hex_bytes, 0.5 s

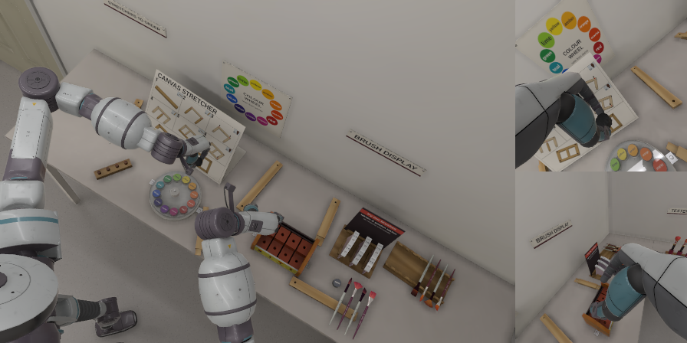R 150 1242 438, 17 82 55, 95 2 -33, 30, tips 21 23 153, 21 93 155, 9 54 93. L -78 1450 711, -1 100 0, -65 -1 -76, 15, tips 23 -32 153, 23 -79 154, 9 -56 79. Base. Camera 1682, 9 90 42, 99 -10 0

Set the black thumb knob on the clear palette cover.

800800800800800800BE8800800800800800800800800800800800800800800800FEB8008008008008008008008008007F1800803
